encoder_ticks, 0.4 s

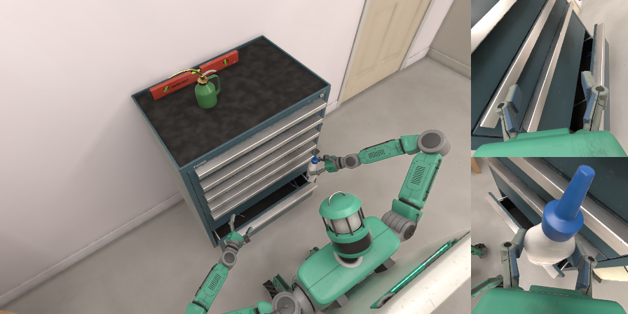R joints 152 50 9 130 -22 8 133, 500 -273 729, 63 53 -57, 64 -77 0, 74. L joints 83 76 74 133 -33 10 70, 464 210 694, 63 -75 -22, -69 -41 -60, 97. Torso joints 14. Base. Camera -54 440 2039, 53 -25 -81, -53 -84 -8
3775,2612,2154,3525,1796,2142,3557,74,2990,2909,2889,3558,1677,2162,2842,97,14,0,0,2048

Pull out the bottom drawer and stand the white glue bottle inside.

3652,2588,2143,3545,1779,2321,3577,69,2921,2817,2773,3540,1648,2407,2691,66,13,0,0,2048
